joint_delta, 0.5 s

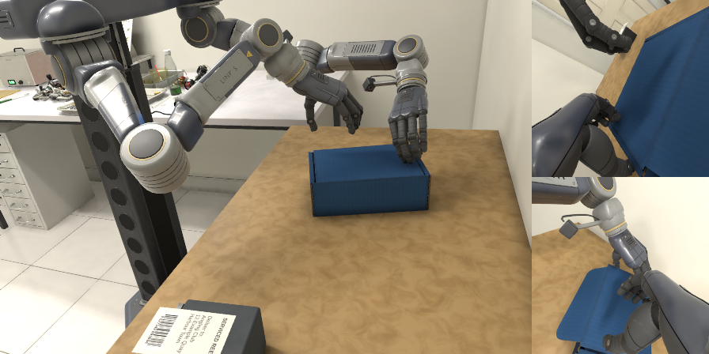R joints 22 67 -67 100 44 -82 54, 507 16 919, -1 20 -98, 97 26 4, 65, tips 15 6 124, 21 86 126, 4 86 125, -12 87 122, -28 89 109. L joints 13 69 -49 35 95 -73 -96, 664 52 848, 30 -25 -92, 13 97 -22, 65, tips 9 -6 124, 15 -85 124, 4 -88 126, -12 -87 121, -28 -89 109. Torso joints 487. Base. Camera 787 -778 1246, -45 77 -46, 89 44 -12

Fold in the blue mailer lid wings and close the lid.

R502501503493504503493501t500500500i500500500m500500500r500500500l500500500 L482493483480480507499499t513499501i512498503m501501500r500500500l500501500 T498 B500500500
